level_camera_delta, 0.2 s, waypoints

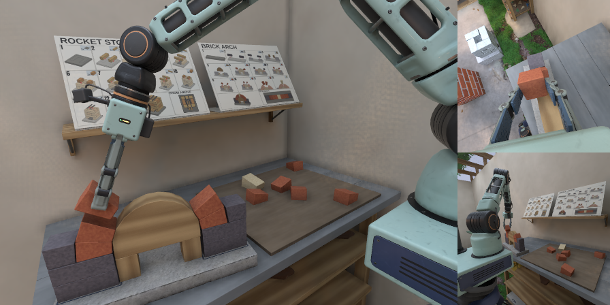R -257 190 434, -38 91 -14, -36 -1 93, 55. Base. Camera 1222, -1 27 96, 100 5 0

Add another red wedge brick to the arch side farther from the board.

R497510514499500499491 B500500500
